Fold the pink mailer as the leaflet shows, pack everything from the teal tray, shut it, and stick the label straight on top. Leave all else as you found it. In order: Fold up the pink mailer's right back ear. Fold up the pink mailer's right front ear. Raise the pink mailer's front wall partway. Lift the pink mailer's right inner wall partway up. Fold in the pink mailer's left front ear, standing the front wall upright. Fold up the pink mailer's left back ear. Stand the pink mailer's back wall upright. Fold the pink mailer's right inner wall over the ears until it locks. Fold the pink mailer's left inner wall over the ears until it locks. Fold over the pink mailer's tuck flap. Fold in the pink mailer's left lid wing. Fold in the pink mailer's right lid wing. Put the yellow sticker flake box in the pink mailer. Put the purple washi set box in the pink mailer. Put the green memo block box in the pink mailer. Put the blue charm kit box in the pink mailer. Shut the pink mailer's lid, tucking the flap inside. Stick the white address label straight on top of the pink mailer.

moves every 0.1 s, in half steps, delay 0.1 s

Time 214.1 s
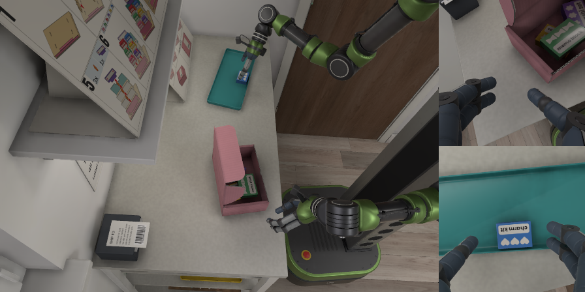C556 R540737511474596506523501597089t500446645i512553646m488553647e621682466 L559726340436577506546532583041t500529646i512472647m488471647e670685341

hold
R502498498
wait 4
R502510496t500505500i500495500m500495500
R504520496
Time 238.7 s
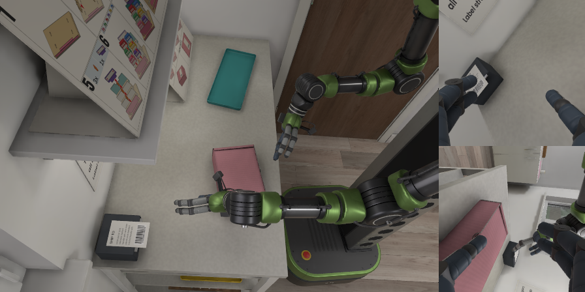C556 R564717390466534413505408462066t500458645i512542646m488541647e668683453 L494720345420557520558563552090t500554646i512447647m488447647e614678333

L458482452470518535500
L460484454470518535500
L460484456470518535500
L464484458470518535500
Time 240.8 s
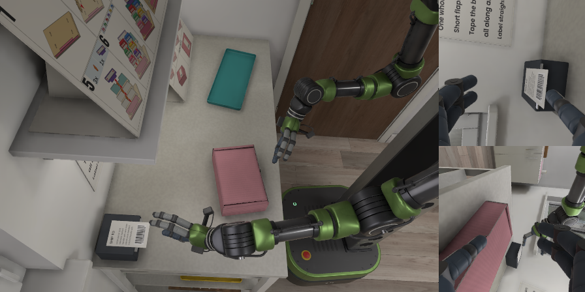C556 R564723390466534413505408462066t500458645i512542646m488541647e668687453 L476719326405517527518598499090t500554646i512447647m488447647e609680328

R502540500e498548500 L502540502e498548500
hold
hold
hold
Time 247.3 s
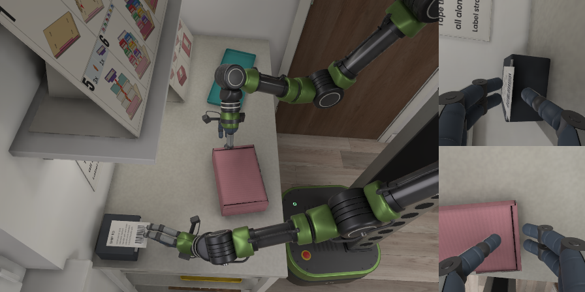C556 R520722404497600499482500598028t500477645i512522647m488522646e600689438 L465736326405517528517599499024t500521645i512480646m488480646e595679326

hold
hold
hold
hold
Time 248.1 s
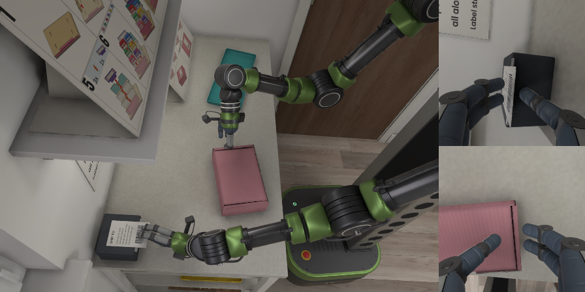C556 R520722404497600499482500598028t500477645i512522647m488522646e600689438 L463736326405517527517598499018t500518645i512483646m488484646e591676325

Lt500496500i500504500m500505500
Lt500496500i500504500
Lt500496500i500504500m500505500
Lt500496500i500504500m500505500
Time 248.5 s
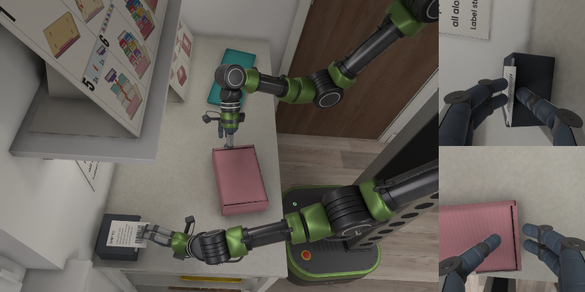C556 R520722404497600499482500598028t500477645i512522647m488522646e600689438 L463736326405517527517598499009t500514645i512487646m488488646e592676325

Lt500496500i500504500m500505500
Lt500496500i500504500m500505500
Lt500496500i500504500m500501500
Lt500496500i500505500
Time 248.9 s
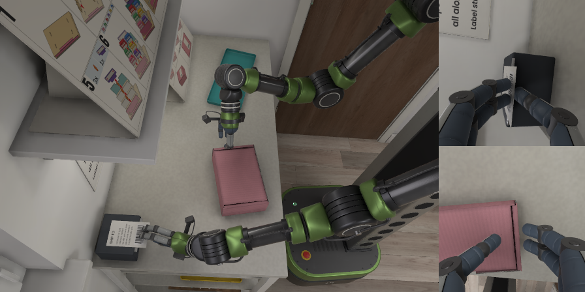C556 R520722404497600499482500598028t500477645i512522647m488522646e600689438 L463736326405517527517598499001t500510645i512491646m488492647e591676325

Lt500499500i500500499m500502499
Lt500496497i500503498m500507497
Lt500491495i500506497m500510496
Lt500488494i500508496m500512495
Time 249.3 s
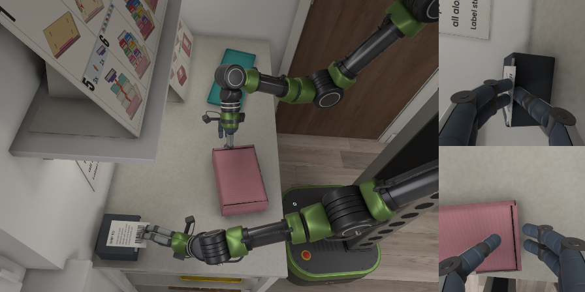C556 R520722404497600499482500598028t500477645i512522647m488522646e600689438 L463736326405517527517598499000t500508645i512493646m488492647e592676325

Lt500489495i500508497
hold
L504496500502500500500
L510478501i500507497
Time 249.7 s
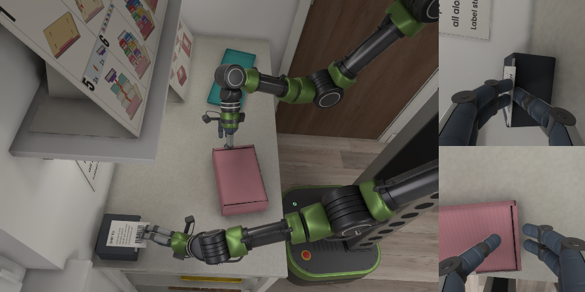C556 R520722404497600499482500598028t500477645i512522647m488522646e600689438 L463736326405517527517598499000t500507644i512494646m488493647e591676326

L516456502
L524426500
L534402503i500508497
L552402521500498496500m500509496
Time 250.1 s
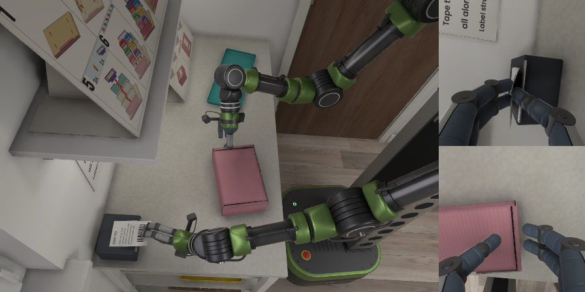C556 R520722404497600499482500598028t500477645i512522647m488522646e600689438 L465729326405517527518598500000t500507644i512494646m488495646e596680326

L572418543501496492500
L590444565499496490500
L599460574499496490500
L605476580499496492500
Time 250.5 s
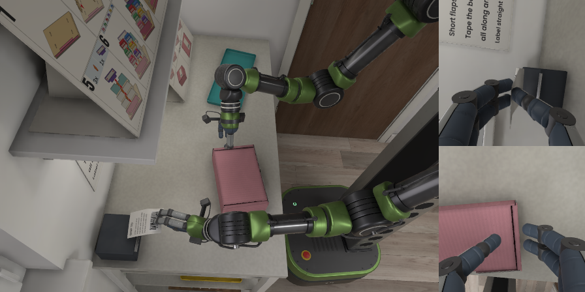C556 R520722404497600499482500598028t500477645i512522647m488522646e600689438 L476717333406521526522598500000t500507644i512494646m488495646e609688330

L607482581501496494500
L609488581501496494500
L609490579501496494500
L609492579501496494500
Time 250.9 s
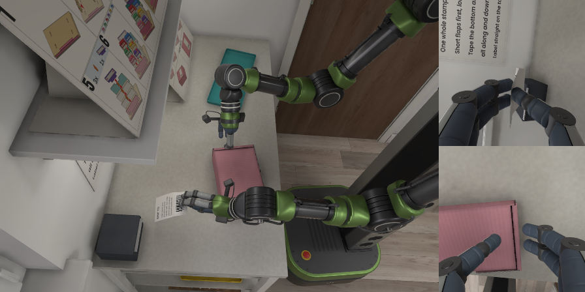C556 R520722404497600499482500598028t500477645i512522647m488522646e600689438 L493714346406525523526596501000t500507644i512494646m488495646e624695335

L609494577501496494500
L609494577503498494500
L609494575503498492500
L609494575503496492500
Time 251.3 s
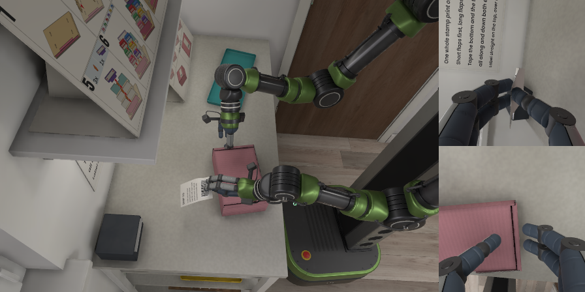C556 R520722405497600499482500598028t500477645i512522647m488522646e600689438 L510713358407529521530595502000t500507644i512494646m488495646e640698338

L609496575501496490500
L607500581501494488500
L600504586501492486500
L581510598502486482500
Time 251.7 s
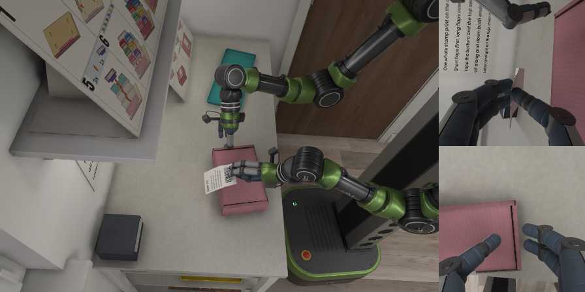C556 R520722404497600499482500598028t500477645i512522647m488522646e600689438 L527713371408534518536593504000t500507644i512494646m488495646e652699337

L560514602502484480500
L535512580502486484500
L518506546
hold
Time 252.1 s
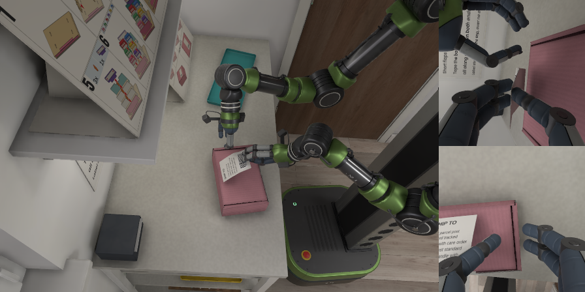C556 R520722405497600499482500598028t500477645i512522647m488522646e600689438 L537716385410543511544590508000t500507644i512494646m488495646e652699337

hold
hold
hold
L502512500502504500500
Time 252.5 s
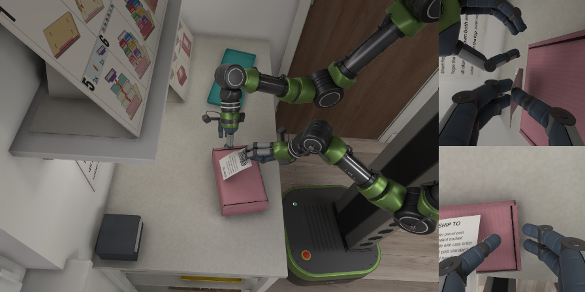C556 R520722404497600499482500598028t500477645i512522647m488522646e600689438 L537716386411544511545589508000t500507644i512494646m488495646e651699337

L504528502502508500500
L514544503
R503500492 L526552504
R510506461 L534556505502502500500
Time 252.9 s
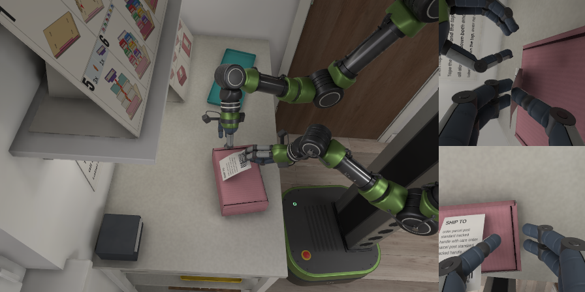C556 R520722405497600499482500598028t500477645i512522647m488522646e600689438 L538720387411544514545589508000t500507644i512494646m488495646e653699336

R516512421 L536554505t500491496i500509496
R520518391 L526538504
R521522384 L514520501
R516536413 L506506501
